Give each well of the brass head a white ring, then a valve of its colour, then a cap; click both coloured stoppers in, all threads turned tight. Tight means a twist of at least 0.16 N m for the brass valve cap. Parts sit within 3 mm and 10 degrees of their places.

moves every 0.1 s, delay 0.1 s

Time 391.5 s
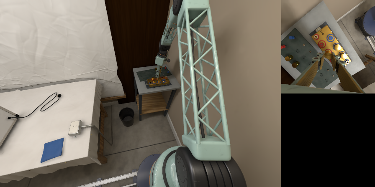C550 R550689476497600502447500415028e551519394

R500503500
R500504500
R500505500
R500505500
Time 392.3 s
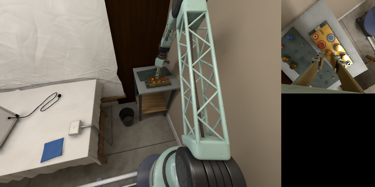C550 R550692477497600502447500415028e551521396

R500500500
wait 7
R500500500500500500510
hold
hold
hold
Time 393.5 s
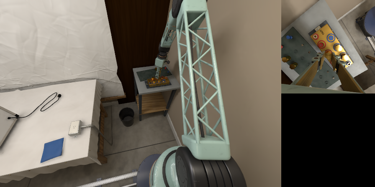C550 R550692476497600502447500415038e551520395

hold
R500500500499500498500
R501500500498500497500
hold
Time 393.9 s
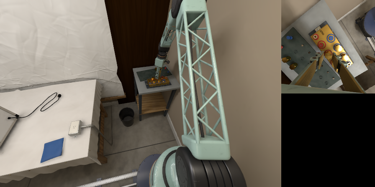C550 R550692476499600500447500415038e550521396

R500500500500500499484
hold
R500500500500504500500
R501500501500519500500
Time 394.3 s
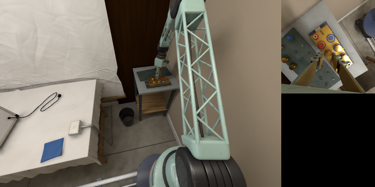C550 R550692476500600500446500416028e549521396

R500500500500533500500
R500500500500540500500
R500500500500541501500
R500500500500540501490
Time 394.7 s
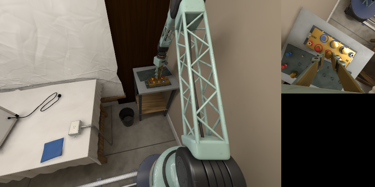C550 R550692476500600500410500457028e549521396

R500500500500540500500
R500500500500540500500
R500500500500540501500
R500500500500540500500
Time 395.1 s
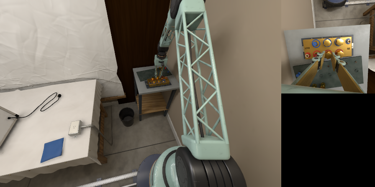C550 R550692476500600500401500516028e549521396

R500500500500540500500
R500500500500540501500
R500500500500540500500
R500500500500540500500
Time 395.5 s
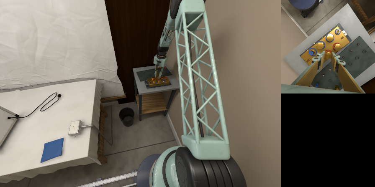C550 R550692476500600500428500570028e549521396

R500500500500540501500
R500500500500540500500
R500500500500540500500
R500500500501540501500
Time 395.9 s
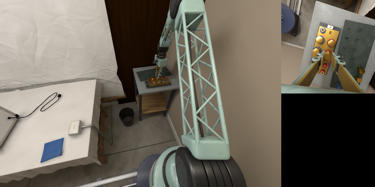C550 R550692476500600500481500598028e549522396

R500500500501541500500
R500500500500541500500
R500500500501540500500
R500500500501539500500
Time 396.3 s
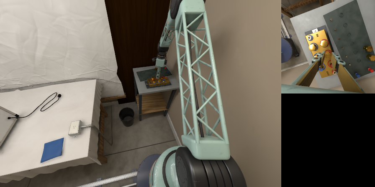C550 R550692476500600500541500591028e549521396

R500500500500540500500
R500500500500540500500
R500500500500540500500
R500500500500540500500
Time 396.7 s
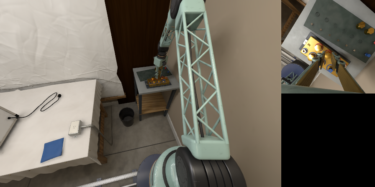C550 R550692476500600500586500552028e549522396

R500500500500536500500
R500500500500522500500
hold
hold
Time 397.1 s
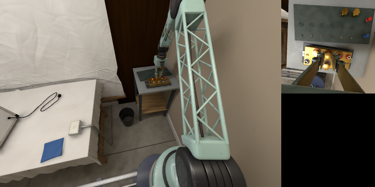C550 R550692476500600500598500520028e549522396

R500500500500500500510
R500500500500498500500
R500500500500494500500
R500500500500481500500
R500500500500467500500
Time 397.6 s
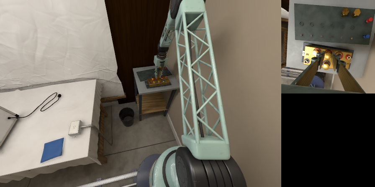C550 R550692476500600500596500527038e549521396

R500500500500460500500
R500500500500459500500
R500500500500460500500
R500500500500460500500
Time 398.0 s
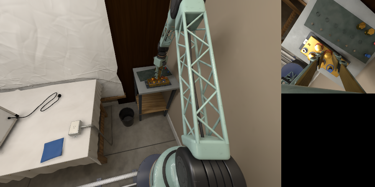C550 R550692476500600500565500576038e549521396

R500500500500460500500
R500500500500460500500
R500500500500460500500
R500500500500460500500
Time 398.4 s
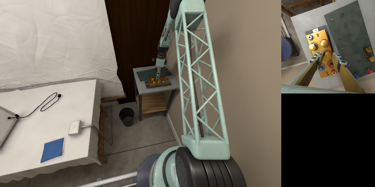C550 R550692476500600500509500600038e549521396

R500500500500460500500
R500500500500460500500
R500500500500460500500
R500500500500460500500
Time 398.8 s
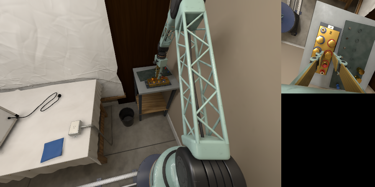C550 R550692476500600500451500587038e549521396

R500500500500460500500
R500500500500460500500
R500500500500460500500
R500500500500460500500
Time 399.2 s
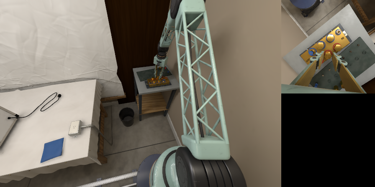C550 R550692476500600500410500543038e549521396

R500500500500459500500
R500500501500460500500
R500500500500460500500
R500500500500460500500
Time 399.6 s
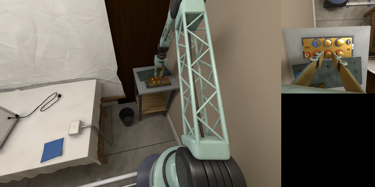C550 R550692477500600500401500483038e549521396

R500500500500460500500
R500500500500460500500
R500500500500460500500
R500500500500460500500
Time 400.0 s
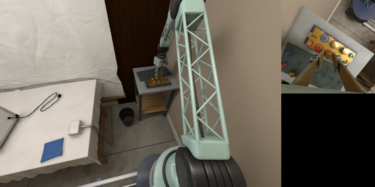C550 R550693476500600500429500429038e549522396

R500500500500460500500
R500500500500460500500
R500500500501460500500
R500500500501459500500
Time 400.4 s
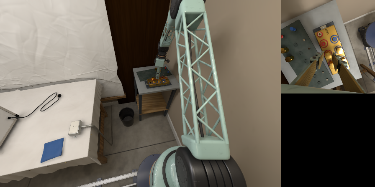C550 R550692477500600500482500402038e549521396

R500500500500460500500
R500500500500460500500
R500500500500460500500
R501500500500465500484
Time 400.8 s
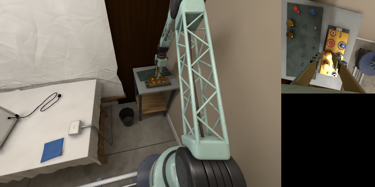C550 R550693476500600500542500409038e549521396

R500500500500478500500
R500500500500496500500
R500500500500518500500
R500500500500535500500
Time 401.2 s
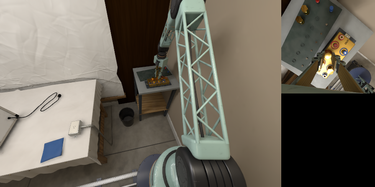C550 R550693476500600500561500421028e549522396

R500500500500541500500
R500500500500541500500
R500500500500541500490
R500500500500541500500
